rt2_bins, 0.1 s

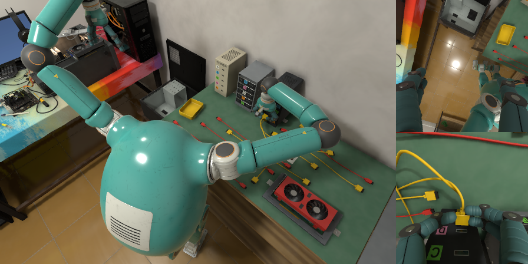R 505 -290 866, 15 -4 -99, 25 97 0, 15, tips 0 -18 129, 12 12 128, -12 17 131. L 329 389 1221, 0 0 -100, 0 -100 0, 126, tips 0 75 145, 12 -74 147, -12 -74 147. Base. Camera -296 -333 1722, 55 28 -79, 41 -91 -4

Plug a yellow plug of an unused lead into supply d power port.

0 129 128 128 128 129 128 254 128 128 128 128 128 128 128 128 128 128 128 128 128 128 128 0 128 128 128 128 128 128 128 128 128 128 128 128
